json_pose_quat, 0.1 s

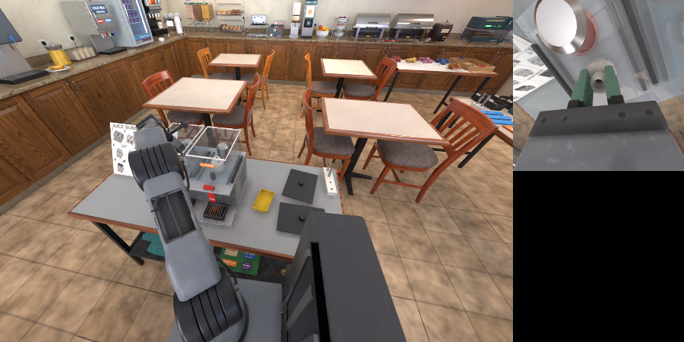R 374 -545 1009, -17 -37 -91, -91 41 0, 22. Base. Head -83 43. Camera -50 84 1529, 9 -73 -68, -99 -12 0
{"arm": {"position": [0.374, -0.545, 1.009], "rotation": [0.175, 0.529, -0.823, 0.113], "gripper": 0.022}, "base": [0.000, 0.000, 0.000], "head": [-1.451, 0.750]}

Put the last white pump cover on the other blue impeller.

{"arm": {"position": [0.374, -0.545, 1.008], "gripper": 0.033}, "base": [0.000, 0.000, 0.001]}
